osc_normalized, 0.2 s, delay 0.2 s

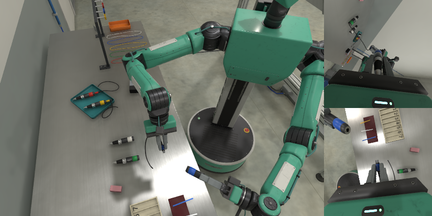R 659 -312 221, 33 20 -92, 53 -85 0, 11. L 733 -139 232, -18 -98 1, 41 -7 91, 25. Camera 999 -200 936, -57 -19 -80, -31 95 0

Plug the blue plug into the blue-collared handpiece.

[0.060, -0.004, 0.029, 0.002, 0.005, 0.229, 0.99, 0.000, 0.000, 0.000, 0.000, 0.000, 0.000, 1.00]
